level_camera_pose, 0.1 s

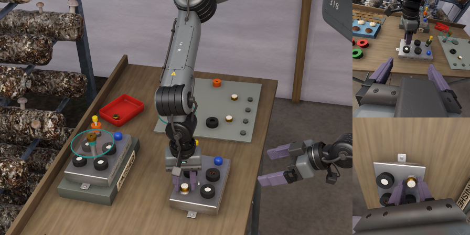R -24 1051 1054, 0 100 1, -100 0 -1, 34. L 195 949 1005, -81 50 30, 35 0 94, 94. Base. Camera 1111, -3 61 79, 100 5 0
R494763514500600501400500499034 L549737501419550530535500594094 B500500500

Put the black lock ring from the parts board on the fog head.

R494758514500600501400500499052
